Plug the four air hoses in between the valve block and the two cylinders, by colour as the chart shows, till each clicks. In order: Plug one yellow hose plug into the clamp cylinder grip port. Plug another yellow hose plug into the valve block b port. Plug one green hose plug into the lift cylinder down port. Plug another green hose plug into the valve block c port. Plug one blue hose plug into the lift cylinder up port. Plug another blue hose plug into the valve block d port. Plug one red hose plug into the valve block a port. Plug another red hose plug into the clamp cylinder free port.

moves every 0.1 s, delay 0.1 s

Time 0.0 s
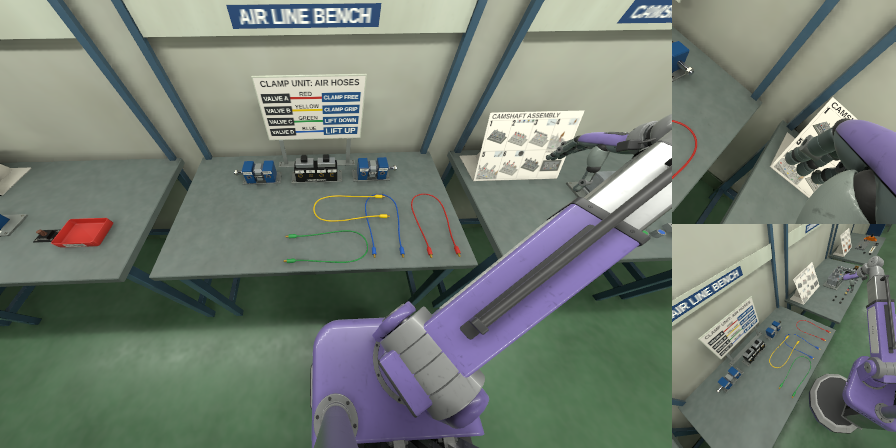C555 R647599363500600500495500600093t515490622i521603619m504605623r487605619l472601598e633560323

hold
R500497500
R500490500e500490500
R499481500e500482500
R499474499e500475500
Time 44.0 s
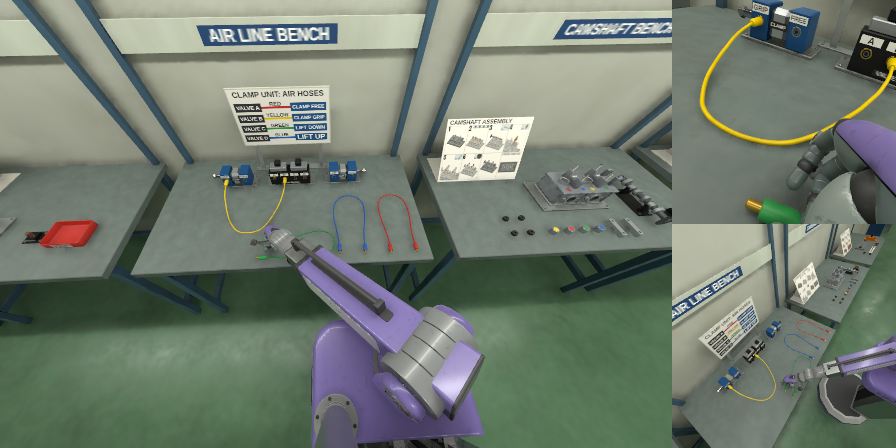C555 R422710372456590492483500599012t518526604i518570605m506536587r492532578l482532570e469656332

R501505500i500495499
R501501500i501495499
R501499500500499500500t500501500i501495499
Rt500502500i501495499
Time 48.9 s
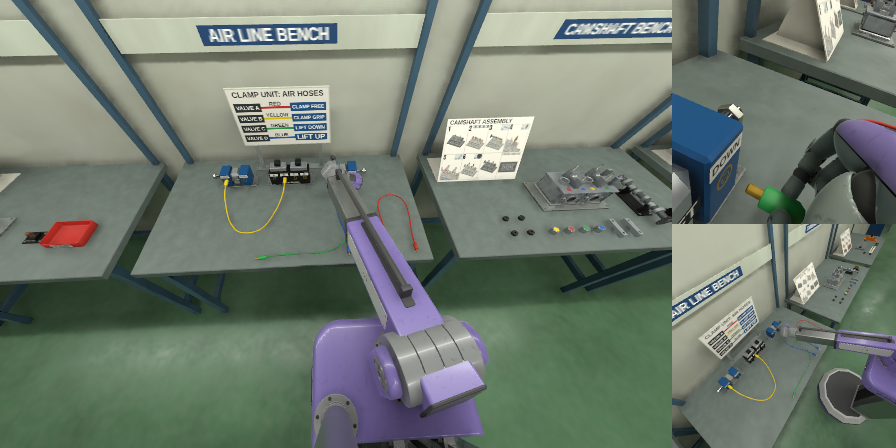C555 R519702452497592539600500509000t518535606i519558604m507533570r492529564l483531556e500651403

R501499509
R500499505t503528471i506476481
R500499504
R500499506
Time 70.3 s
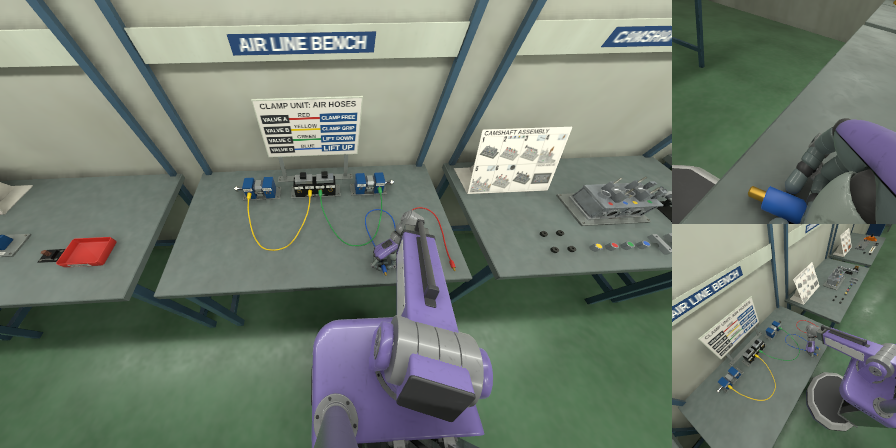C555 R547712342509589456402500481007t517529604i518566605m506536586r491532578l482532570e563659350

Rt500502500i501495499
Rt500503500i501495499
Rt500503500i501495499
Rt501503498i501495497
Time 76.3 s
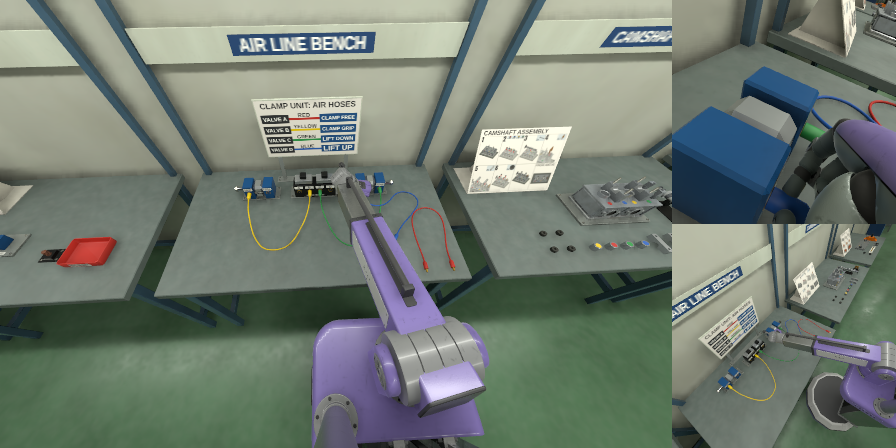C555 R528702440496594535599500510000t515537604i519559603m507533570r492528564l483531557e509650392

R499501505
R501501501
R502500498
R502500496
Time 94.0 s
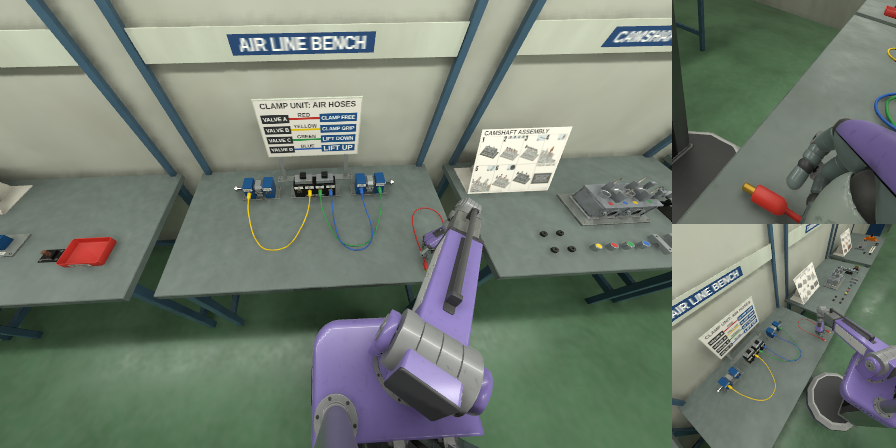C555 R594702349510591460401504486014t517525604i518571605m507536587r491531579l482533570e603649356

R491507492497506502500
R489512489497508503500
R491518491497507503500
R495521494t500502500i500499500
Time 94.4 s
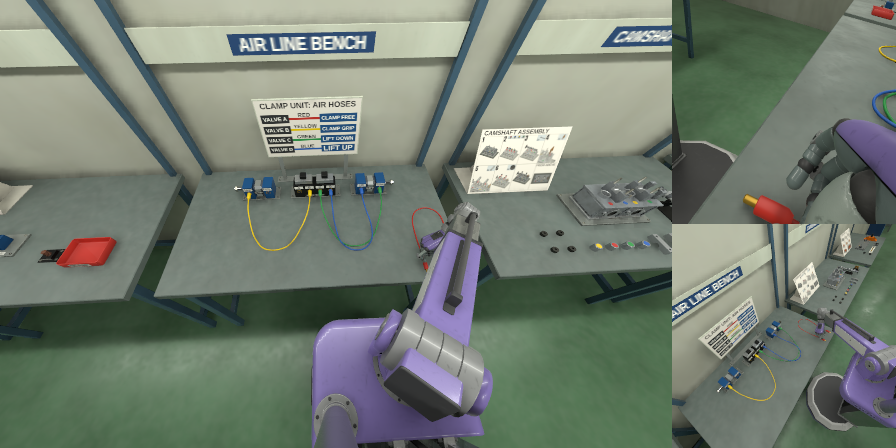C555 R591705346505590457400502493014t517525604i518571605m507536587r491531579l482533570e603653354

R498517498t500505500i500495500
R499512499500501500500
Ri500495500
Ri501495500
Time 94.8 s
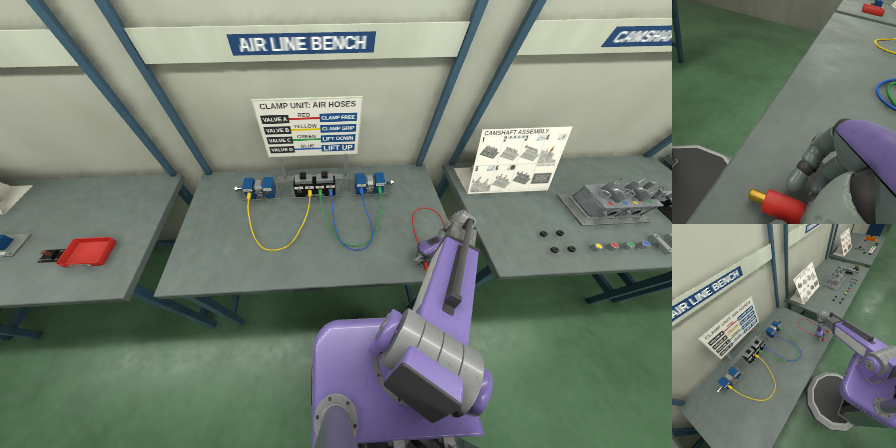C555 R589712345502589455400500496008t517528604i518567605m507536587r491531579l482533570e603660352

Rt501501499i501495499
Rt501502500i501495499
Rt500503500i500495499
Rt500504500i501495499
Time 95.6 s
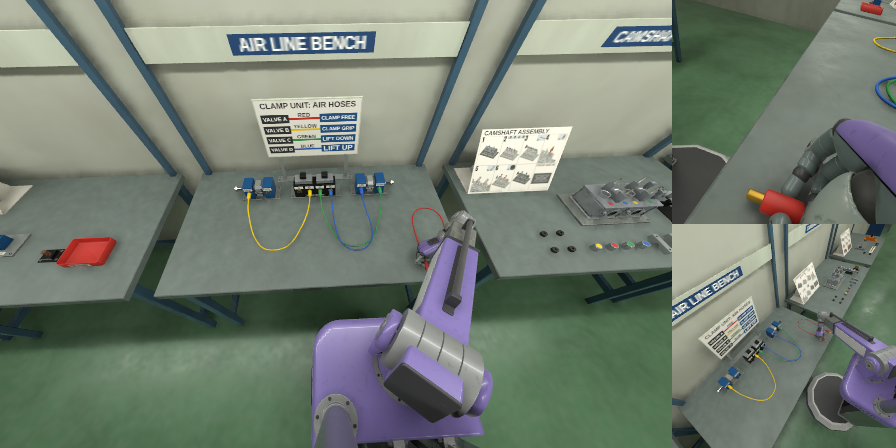C555 R589712345502589455400500497000t518533604i519559604m507536586r491531578l482532570e603660352

Rt504529478i506476479m500498496r500499496l502500496
Rt504530477i505477481m500498496r500499496l502500496
Rm500499496r500499496l501499496
Rm500499496r500499496l501499496
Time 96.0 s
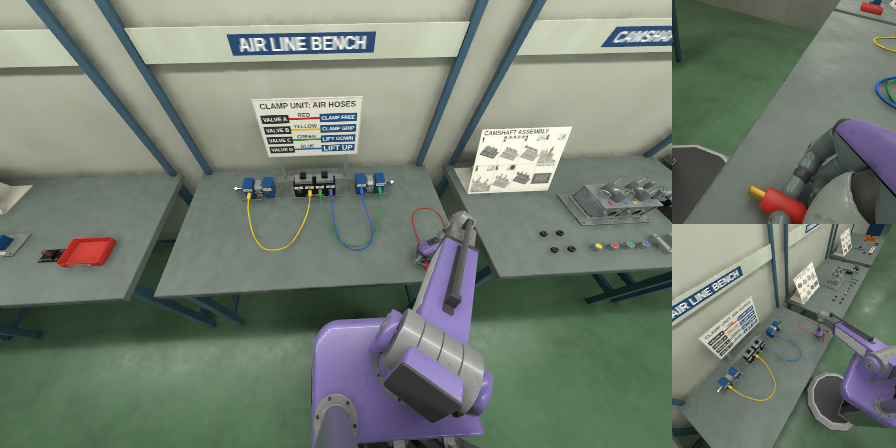C555 R589712345502589455400500497000t518534605i519557602m507533581r491530573l483532564e603660353

Ri506476480m500499496r500499496l500499496
R500498499t503528475m500499496r500499496
R500492499501500500500m500499496r500499496l500500498
R497484501503504498500i506476479m500499496r500500496l500501498
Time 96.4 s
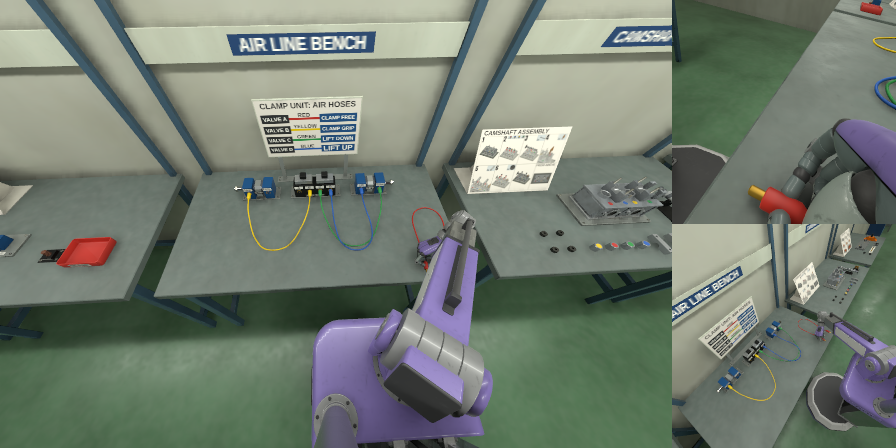C555 R589712345502589455400500497000t518535606i519558603m507532576r491529569l483530559e603660352

R491476506508510495500
R484472512512518493500m500500497r500500497
R478472519514525492500m500501498r500500497
R473475526513530494500
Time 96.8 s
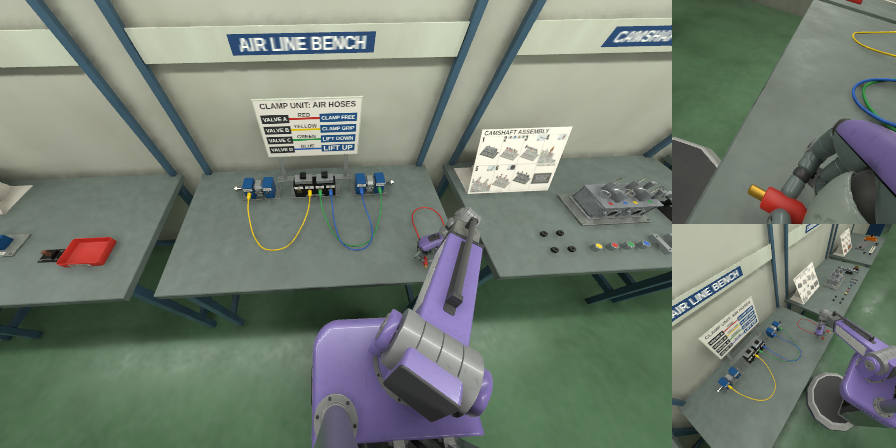C555 R586704348502593464401506510000t518535606i519558603m507531572r492528566l483531557e600649347

R469481533511532497500
R464486538506532500500
R458490539501531505500
R454493539498529508500
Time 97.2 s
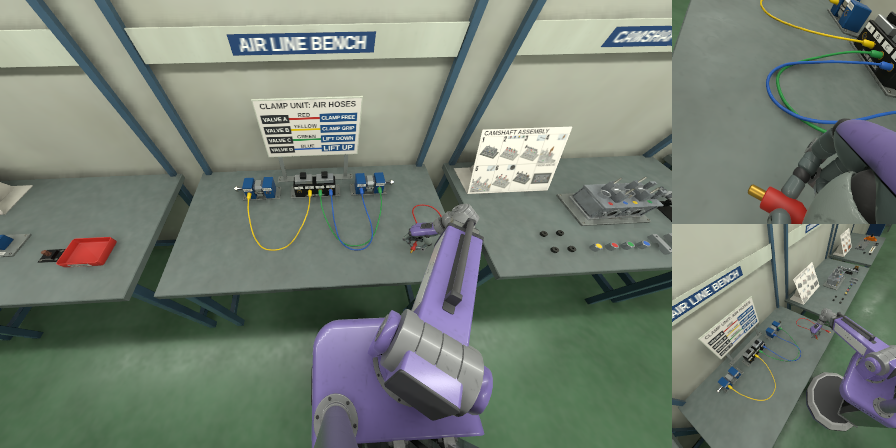C555 R574696361495597477414508551000t518536606i519558603m507532571r492528565l483531556e589640341

R452496539497527510500
R451498539497526510500
R451499539498525509500
R451500540499526507500t503527473i506475479m500500499r500501498
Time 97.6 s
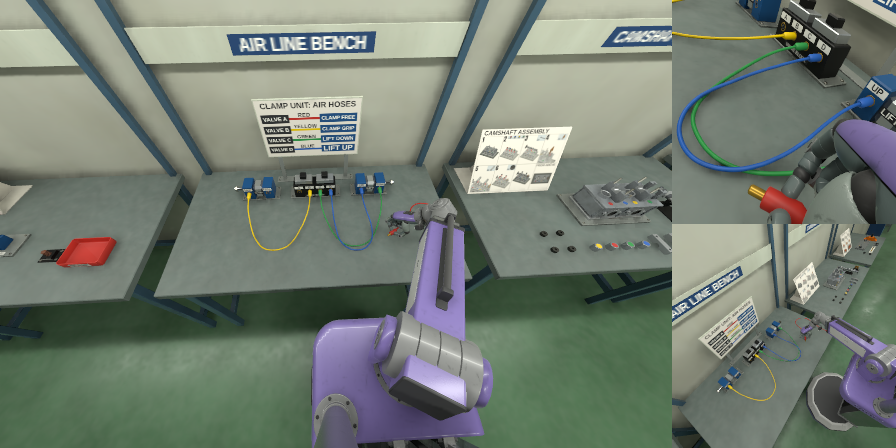C555 R554694377476594477439503579000t518536606i519558603m507532571r492528565l483531556e577640346

R452500540500527506500
R452500538500527505500
R452499535501527504500
R452499531501528502500
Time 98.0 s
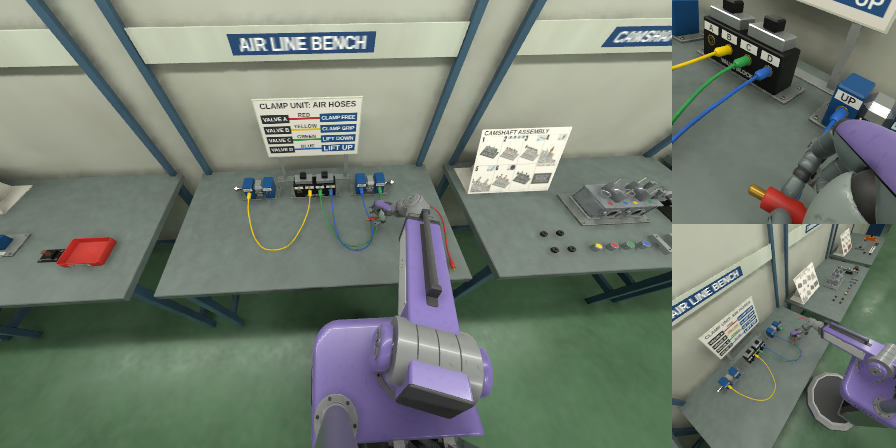C555 R534694393462591486471502596000t518536605i519558603m507532570r492529564l483531556e560642351

R451500527501528501500
R450500522502529501500
R450500516502529501500
R451499510502529500500i506476480r500500498
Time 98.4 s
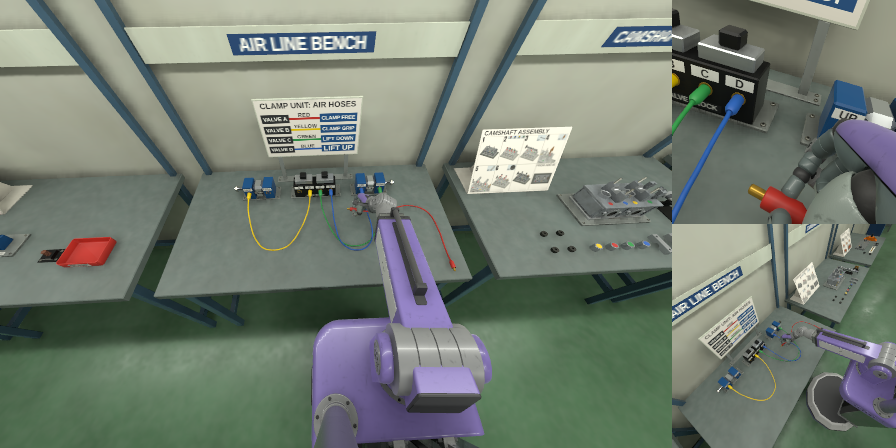C555 R515694405458591502509502600000t518536605i519558603m507532570r492529564l483531556e537643352

R452499507501529500500
R453499506501528500500
R455499505501529500500
R455499506501530500500
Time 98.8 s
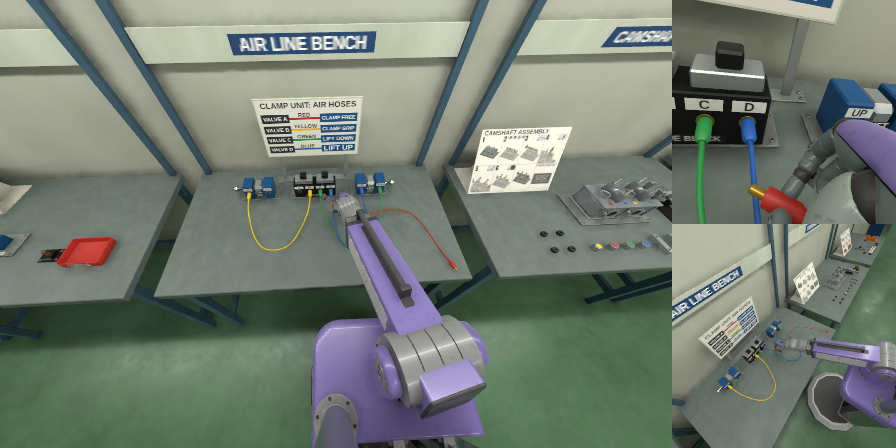C555 R496694409462591519547501588000t518536605i519558603m507532570r492529564l483531556e512643351

R456499508501530500500
R456500511500530500500
R457502513500529500500
R456504516500529499500
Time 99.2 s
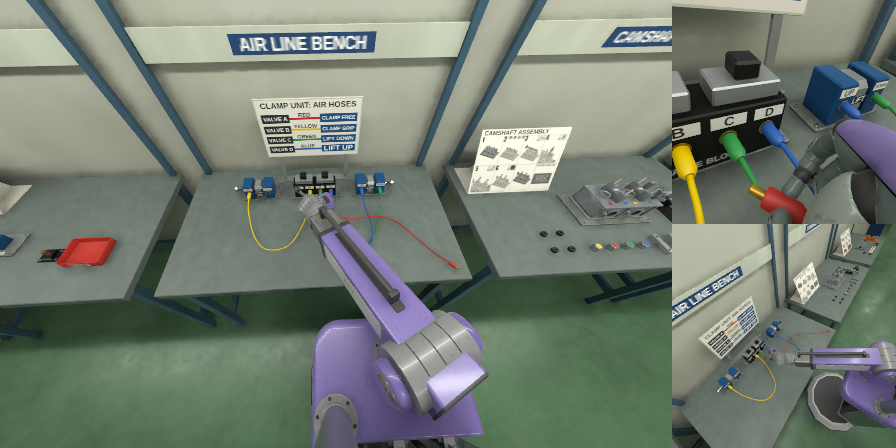C555 R478694413474591533579501562000t518536605i519558604m507532570r492529564l483531556e484644355

R457505519499528499500
R460508522499526500500
R467511523499522501500
R477513522500515500500
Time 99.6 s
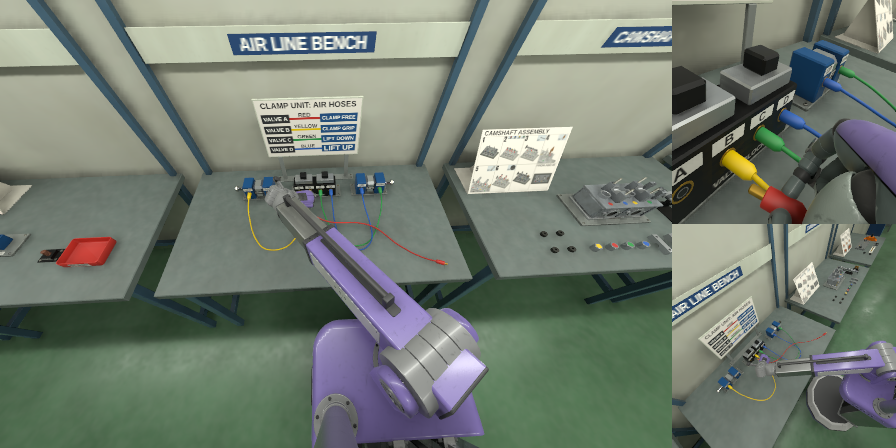C555 R461697421489591540596500527000t518536605i519558604m507532570r492529564l483531556e456647370

R489512517500507500500
R497509511t503527473i506476481
hold
hold
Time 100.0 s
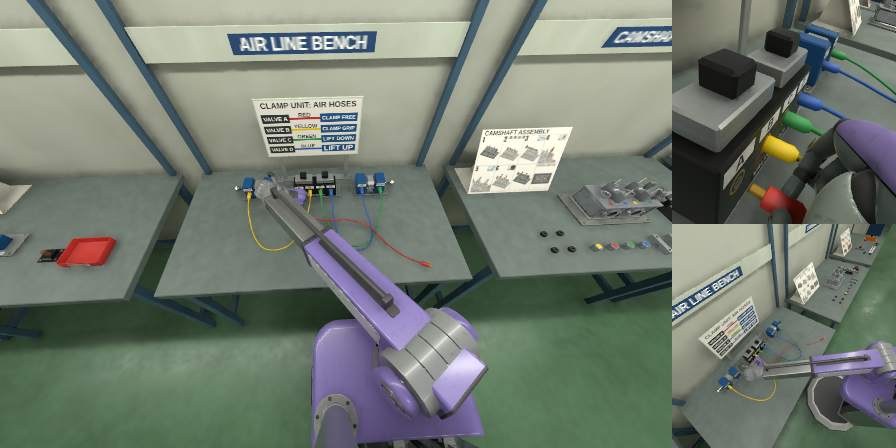C555 R455702428495591541599500513000t518536605i519558604m507532570r492529564l483531556e446652381

hold
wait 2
R502498499
hold
hold
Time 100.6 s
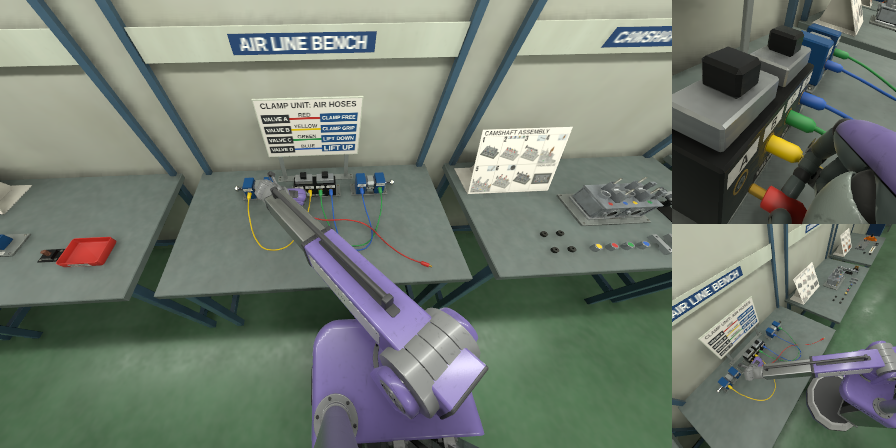C555 R455702428494591541599500513000t518536605i519558604m507532570r492529564l483531556e446652381

R501498500
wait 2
R501499501499499500500
R500498504498498500500
R500498505498498500500t503527472i506476482
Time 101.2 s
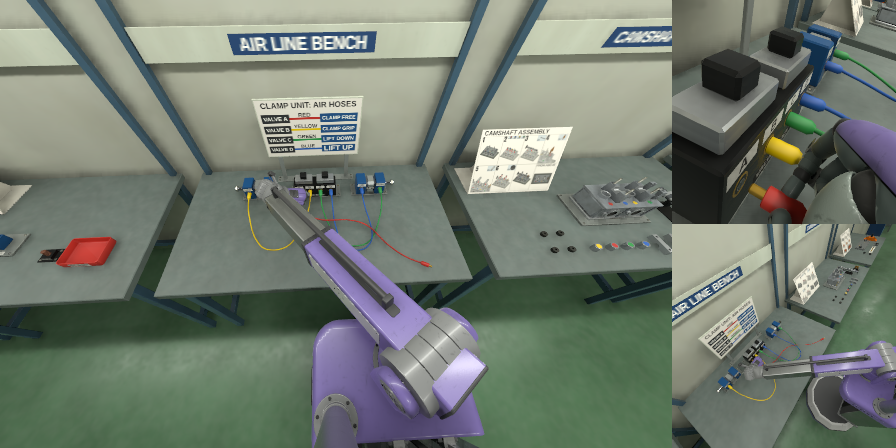C555 R455702428494591541599500514000t518536605i519558604m507532570r492529564l483531556e446652381

R501499504
R501499504
R500499506
R499499508
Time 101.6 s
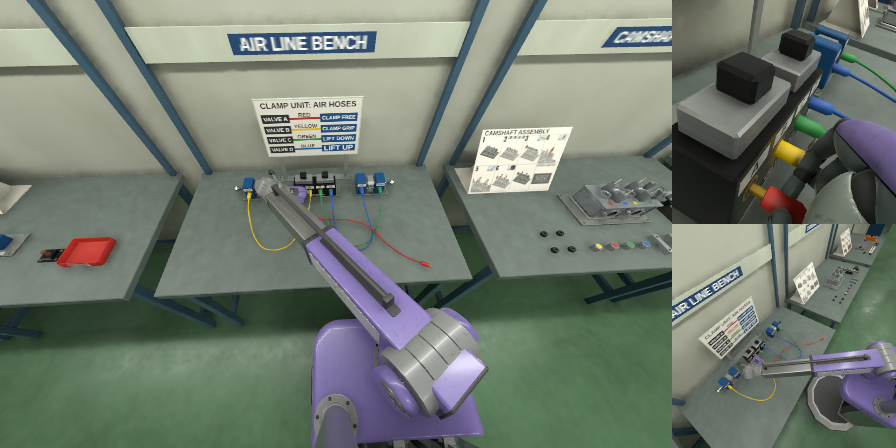C555 R455702431494592539599500516000t519536605i519559604m507532570r492529564l483531556e446651384

R498500510
R497501511
R497501512
R497501513t505527478i507474476
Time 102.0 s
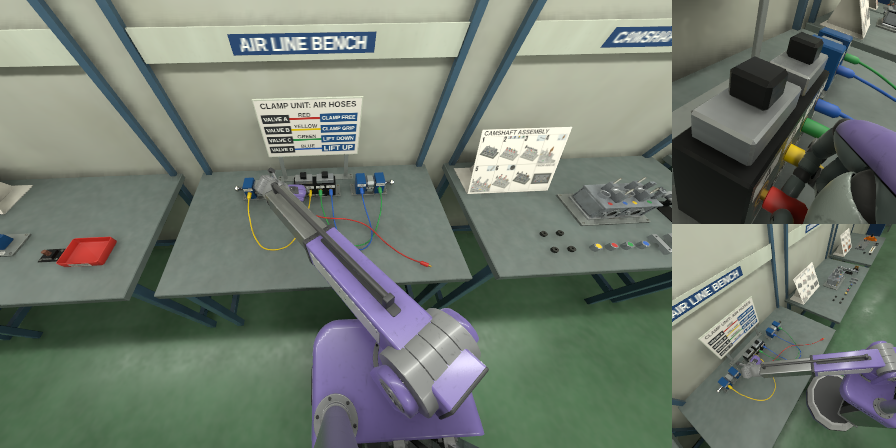C555 R454702434494592539599500515000t517536604i519559604m507532570r492529564l483531556e445651387

R497502512
R497501510
hold
R499501505
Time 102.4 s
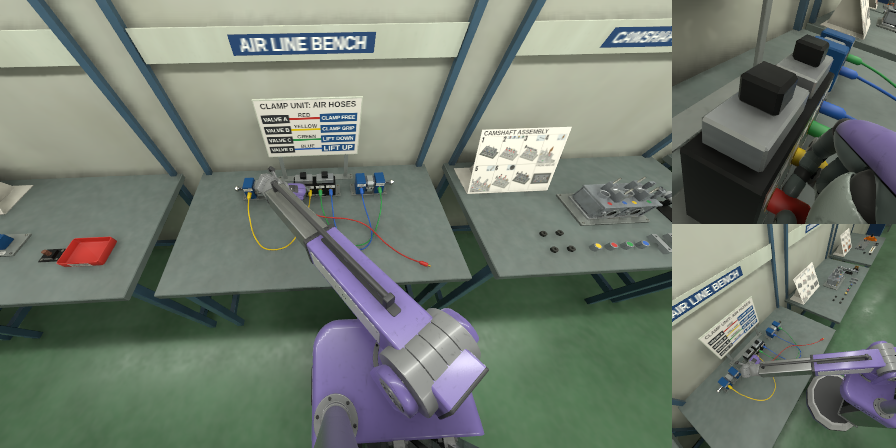C555 R454701436494592539599500515000t515537604i519560603m507532570r492529564l483531556e445652389

R501500501
R502500499
R502500497
R502499497
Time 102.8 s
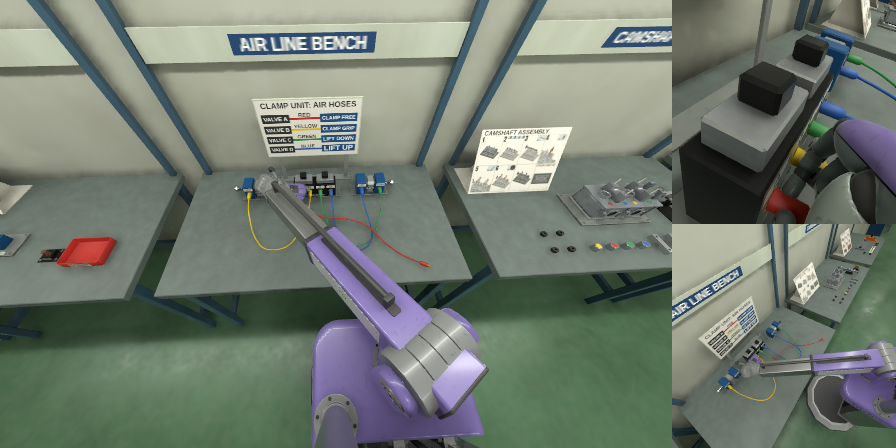C555 R454701435494592540599500515000t515536605i519559603m507532570r492529564l483531556e445651388

hold
hold
R502499500t502515490i503485490r500500499
Rt499500500i500501500r500500501l499500500
R501499501t500499500r499500500l500500499
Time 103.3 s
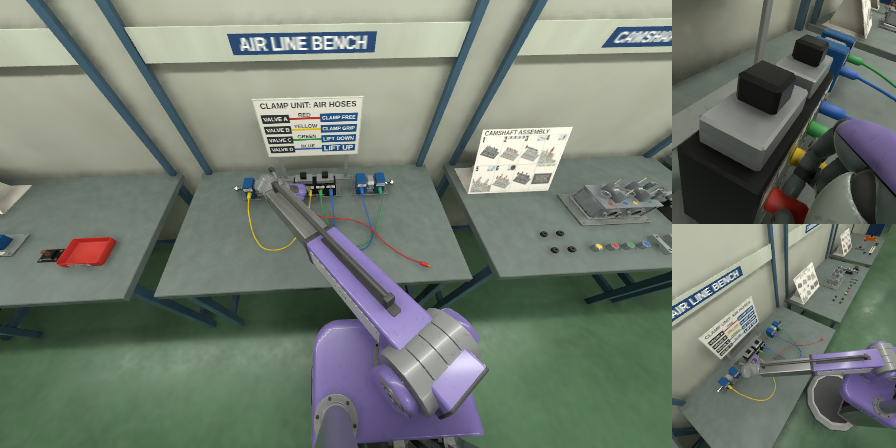C555 R455701434494592539599500516000t516536605i519559603m507532570r492529564l483531556e446651387

Rr500500499l501500500
Rt501499500i499500500r500500499l501500500
Rt501498499i500501500m500500501r500500501l500500501
Rt501496501i500503501r500500501
Rt501496500
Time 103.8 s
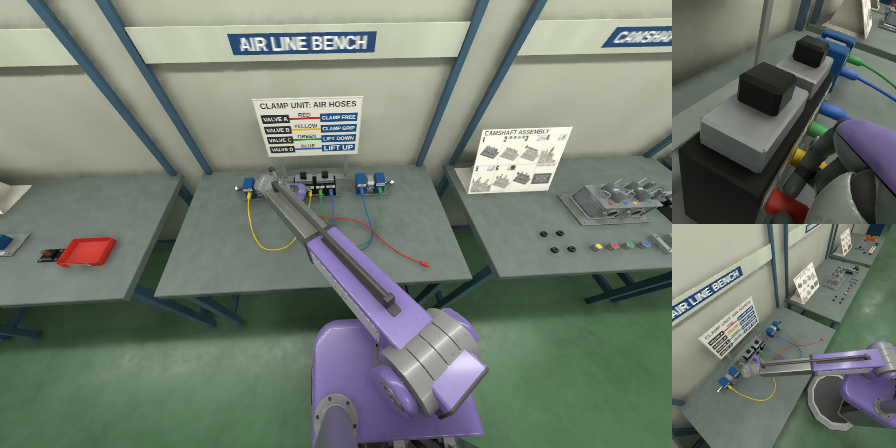C555 R455701435494592539599500516000t516534605i519561604m507532570r492529564l483531556e446651387

R501496498t500496499i499503500
R501490497t500495500i499505501m500501508r500501506l500500505
R505483493500497500500t500495499i499506500m500502509r500501507l500500509
R512478488500491500500i499505501m499503512r499502509l500501510
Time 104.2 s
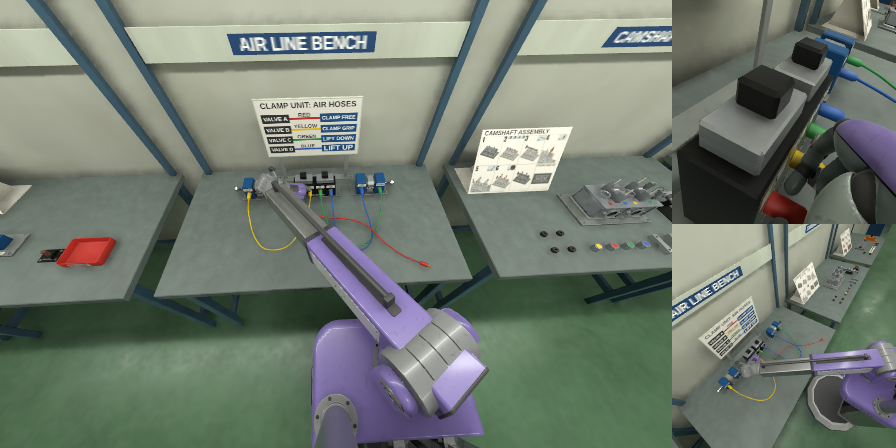C555 R455700434494592539599500516005t517529605i518565604m507532572r492529566l482531557e446650387

R521479484500484500500m499503509r499502507l500501509
R529486481500477501500m500501503r499501503
R535493479500472501500m500501503r500501503l500501504
R537496478501470501500m500501503
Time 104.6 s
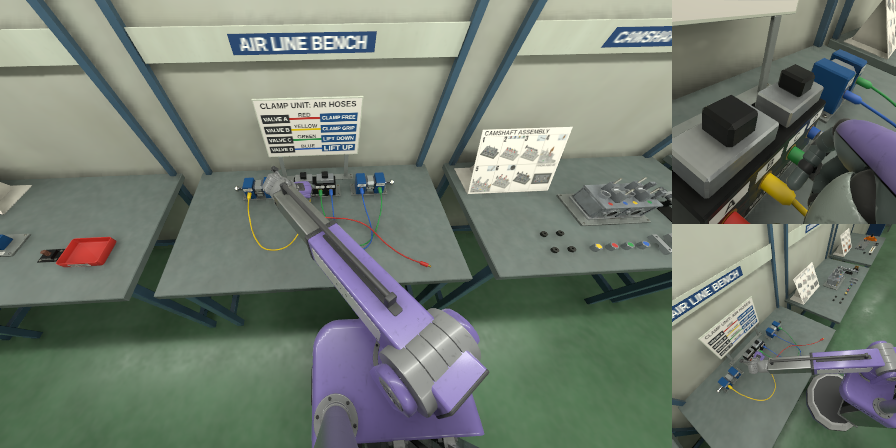C555 R462693429486592537594500535013t517525604i517570605m506535584r491531577l482532568e458643377

R537497479501470500500r500500501
R537498479500470500500
R538499479500469501500l500500501
R538499478500469501500
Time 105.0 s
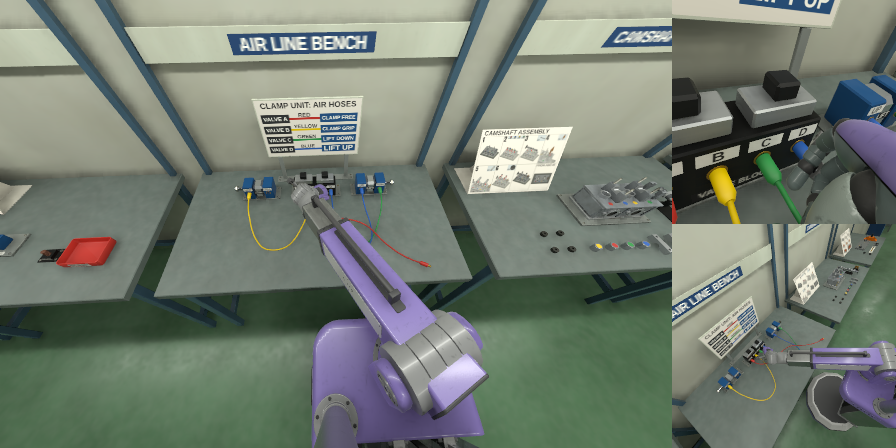C555 R476692420472592527570501571013t517525604i517570605m506536587r491532578l482532570e485642362

R539499478500469501500
R539499479499469501500
R539499479499468500500
R540499479500468500500
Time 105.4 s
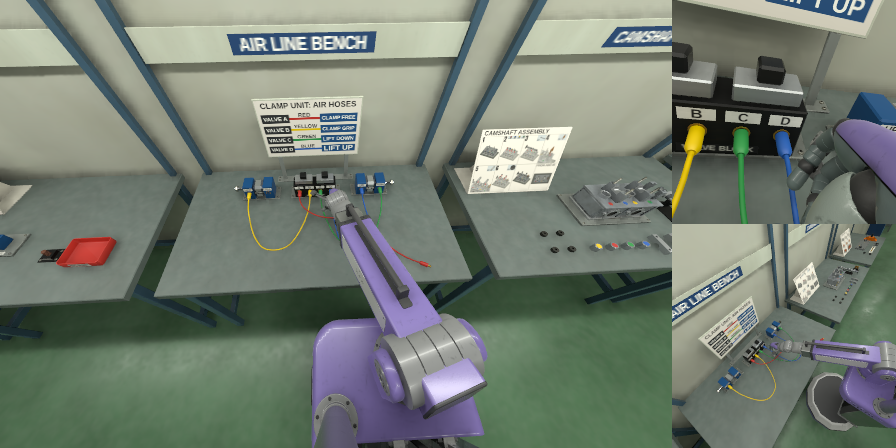C555 R490692411462592512534502594013t517525604i517570605m506536587r491532579l482532570e510641354

R540499478500468500500
R540499478499467499500
R539499477499466498500
R540499477499465498500
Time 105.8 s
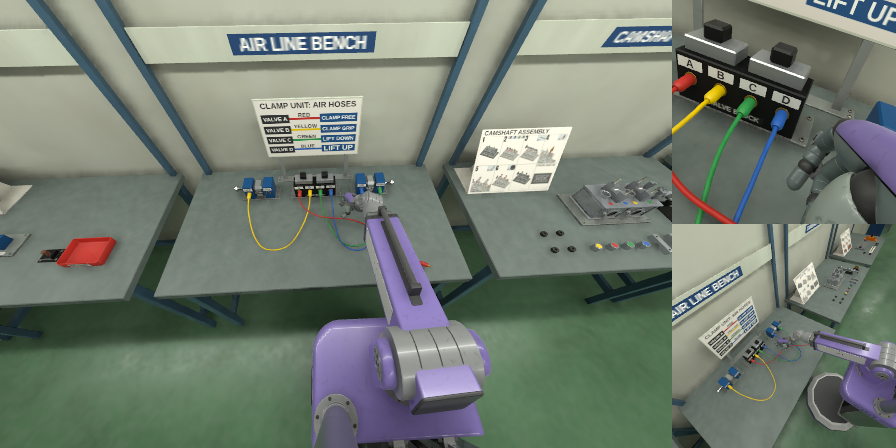C555 R506692401462592494490502599013t517525604i517570605m506536587r491532579l482532570e533640352

R542499476500465497500
R543499475500466495500
R543499474501467492500
R544499474502466491500
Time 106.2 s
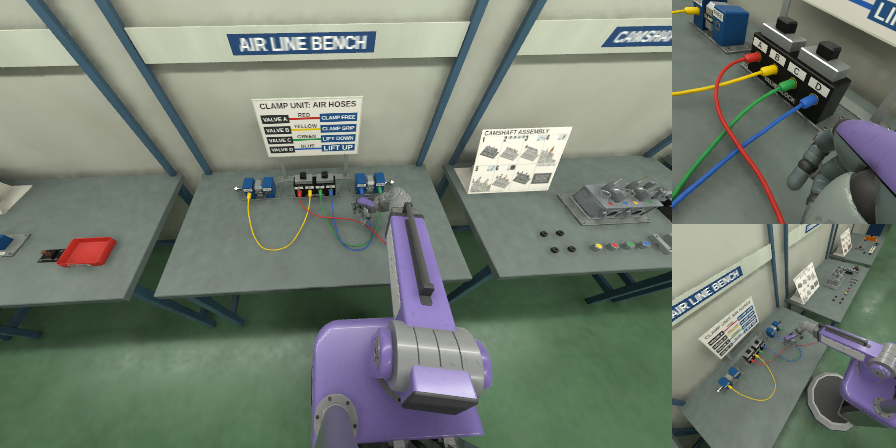C555 R523692391473594480446502584013t517525604i517570605m506536587r491532579l482532570e552639355

R545499473504466490500
R545499473504466490500
R543500473504466491500
R541500475501465493500
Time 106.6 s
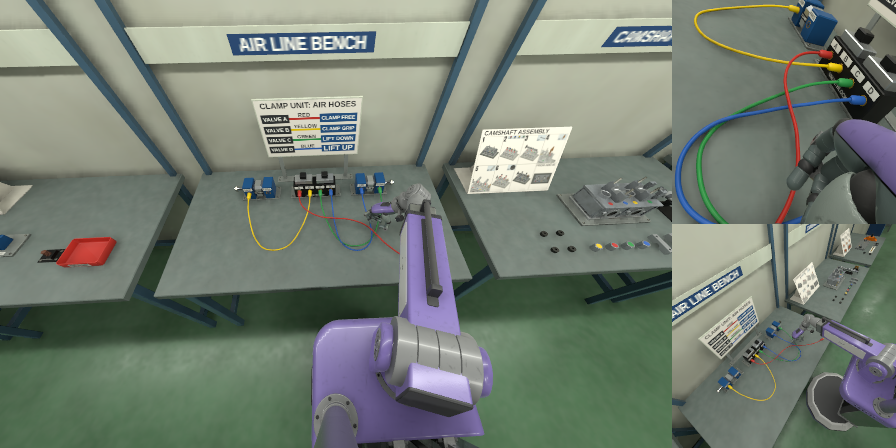C555 R541692381495598480415507552013t517525604i517570605m506536587r491532579l482532570e564637356

R539500476498465495500
R538500477495464496500
R537501478492463496500
R535502479491463496500
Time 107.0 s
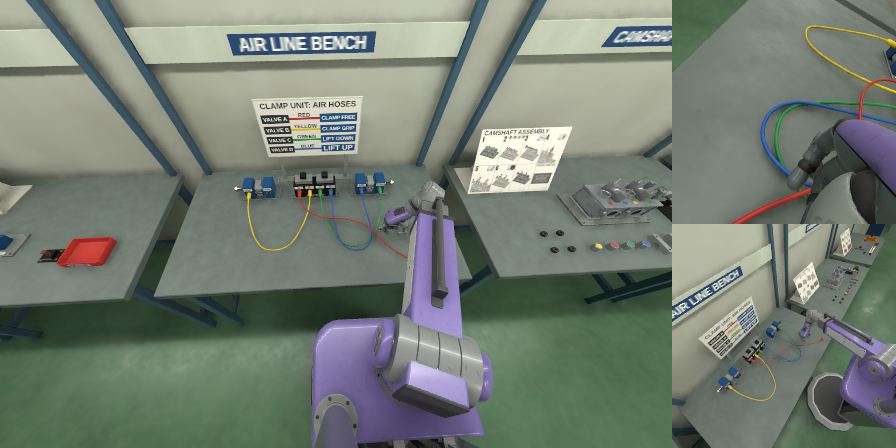C555 R558692371511598483401513506013t517525604i517570605m506536587r491532579l482532570e572636358

R534503479490464495500
R534504478490464494500
R535507478491464494500
R536510478491463494500
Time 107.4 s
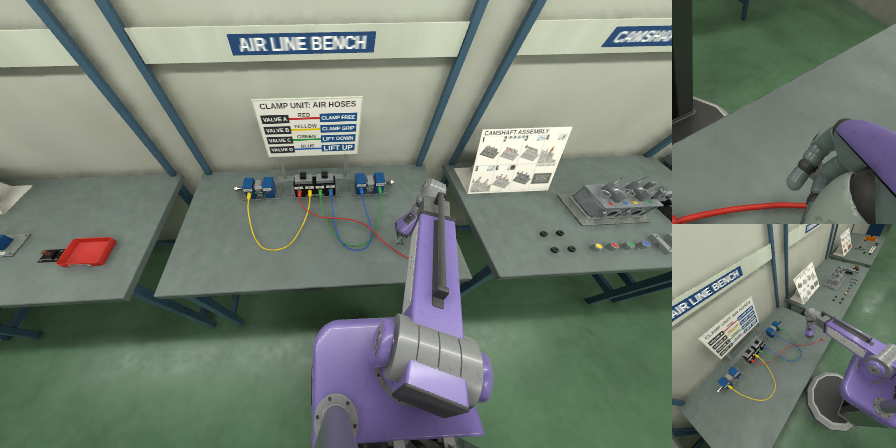C555 R572694362526595482411516456013t517525604i517570605m506536587r491532579l482532570e575638363

R534513479491466495500
R530514481490471496500
R522512486490480498500
R512509493490490499500
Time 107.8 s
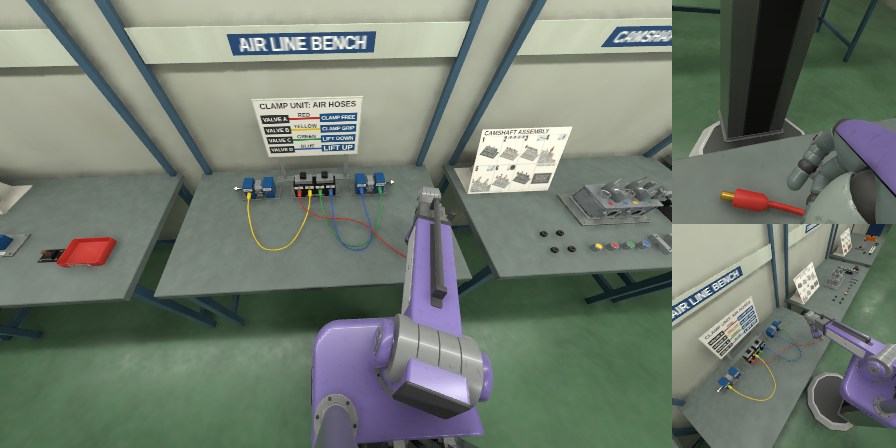C555 R586699354538592487442513420013t517525604i517570605m506536587r491532579l482532570e573644362

R504505498492498499500
R501502500
hold
hold
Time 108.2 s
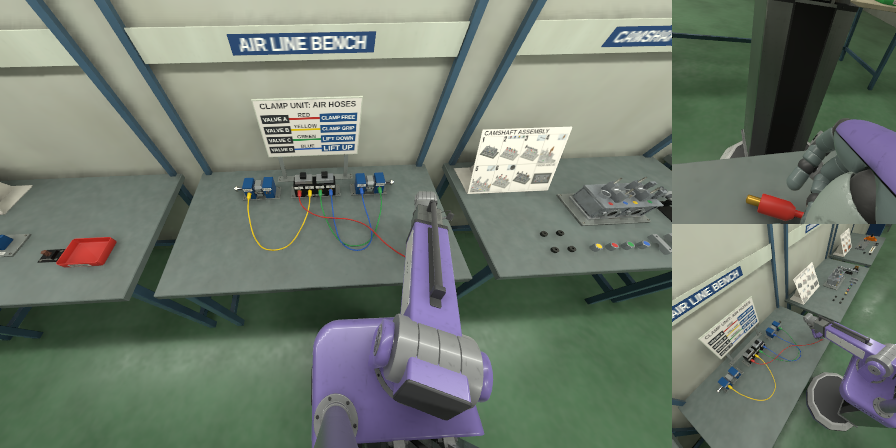C555 R589702352539590481449505414013t517525604i517570605m506536587r491532579l482532570e574649364

hold
hold
R500500500
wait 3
R499502497
R499504494499501501500
R498509489498503501500
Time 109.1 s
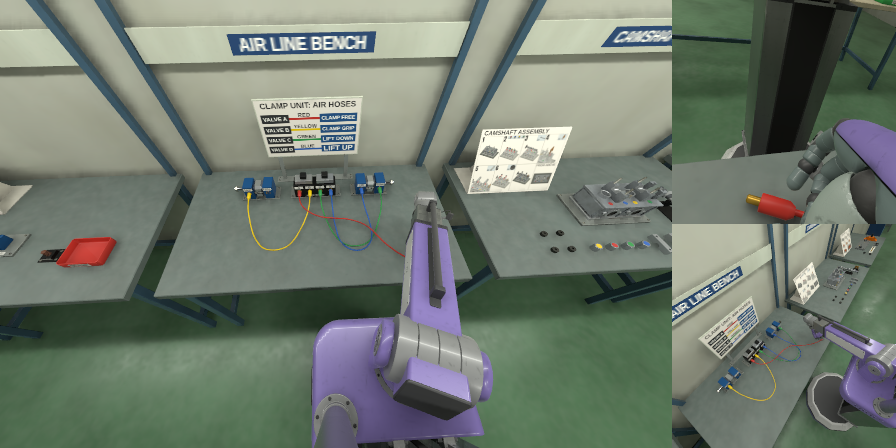C555 R589702352540590481448505414013t517525604i517570605m506536587r491532579l482532570e573650364

R498513487497504501500
R498518490497503501500
R499520495498502501500t500502500i500498500
R500517499t501505500i501495500
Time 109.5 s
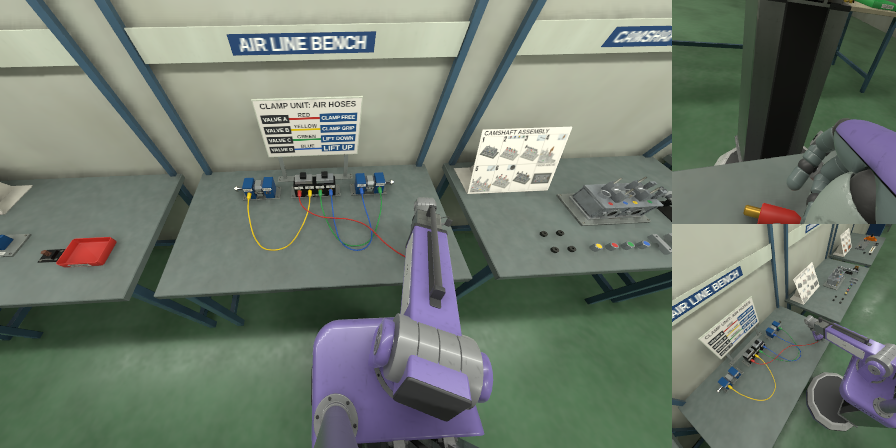C555 R588707348538590476445501417013t517525604i517570605m506536587r491532579l482532570e574655362

R500510500
Rt500504500i500495499
R500501499i501495499
Ri501495499
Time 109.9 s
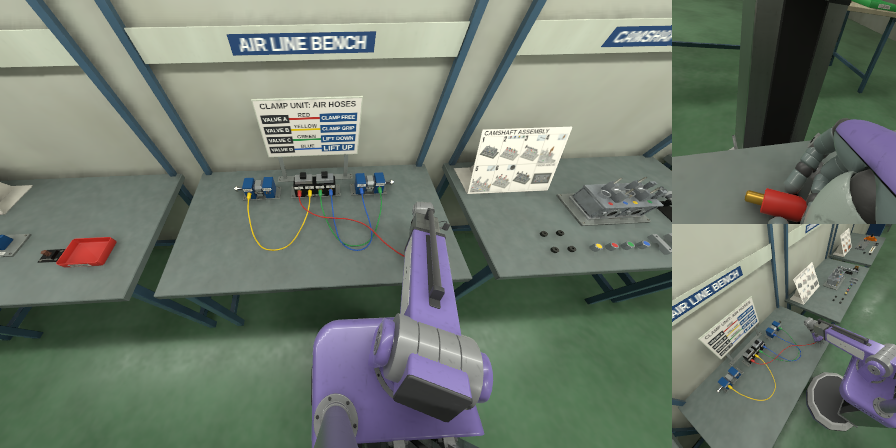C555 R588712347537590475444500417006t518530604i518566605m506536586r491532579l482532570e575660363

Rt500502500i501495499
Rt500503500i500495499
Rt500504500i499500500
Rt501510495i502489494m500500499r500499497l501500499
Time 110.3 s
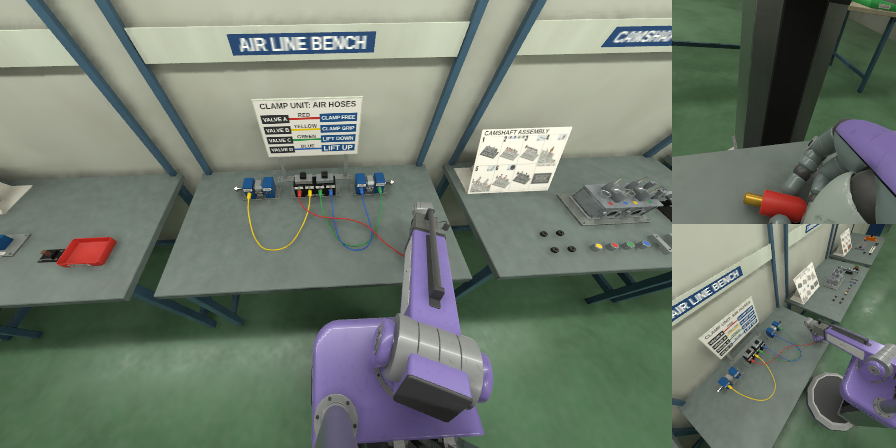C555 R588713347537590475444500417002t517532604i519561605m506536586r491532579l482532570e575660362

R500496500t503521487i505480485m500499496r500499496l501499496
R500491500501500500500t504528479i507474476m500498496r500499496l502499496
R498481501504502499500i507475478m500498496r500499496l502499496
R494471503509505498500t503529477m500498496r500499496l502500496
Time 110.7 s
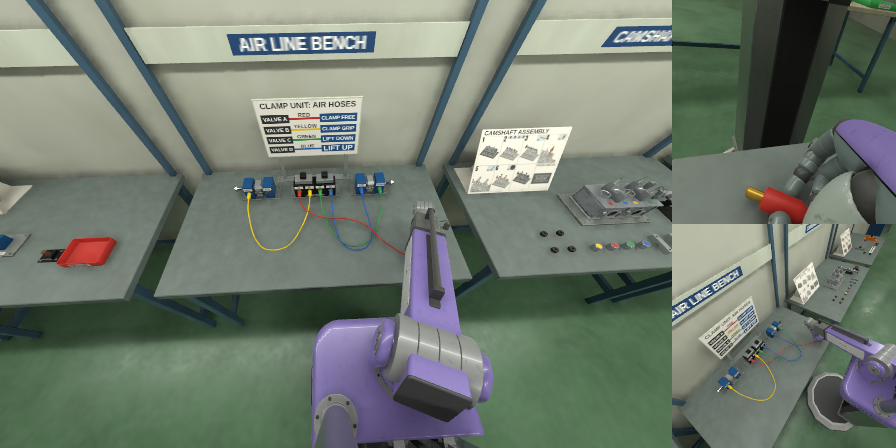C555 R588711347537590476444501417000t518533605i519557602m506535583r491531576l482531567e575658362

R486465508512513498500i506478481m500499496r500499496l501499496
R477466514512523499500t504529476i506477481m500499496r500499496l501499496
R471473520510531501500i506477480m500499496r500499496l501499496
R468483522507535504500m500499496r500499496
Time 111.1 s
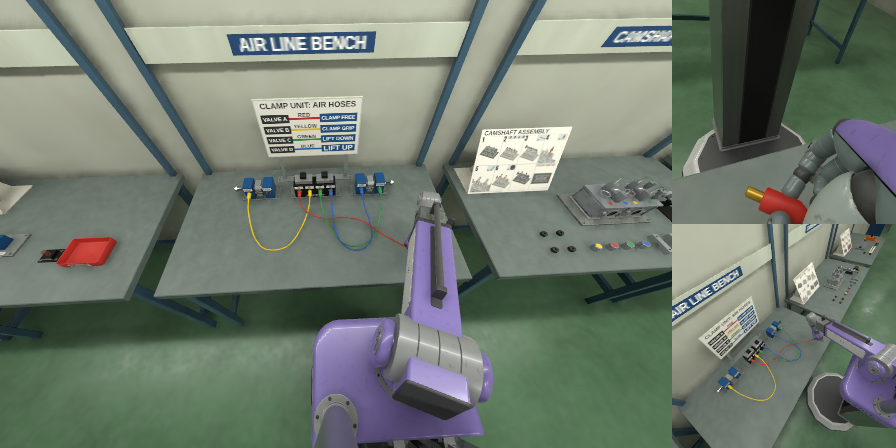C555 R582698351536592482431513429000t518534606i519557602m506533579r492529572l484530562e574644359

R467491522506536505500m500499496r500499496l500500498
R467496521507538505500t503528475m500499496r500499496
R468499521508538505500
R468500520508538505500m500500497r500500496l500501499
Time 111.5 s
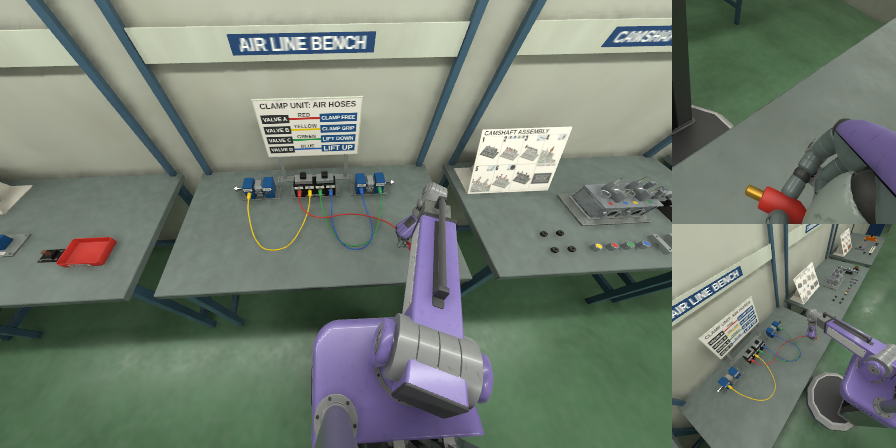C555 R568694360521595477405515472000t519535606i519558603m507532574r492528568l483530559e575638359

R467500521507537505500
R465499522506537505500
R463500523502537507500t503528474m500501498r500501497
R460500524496535510500
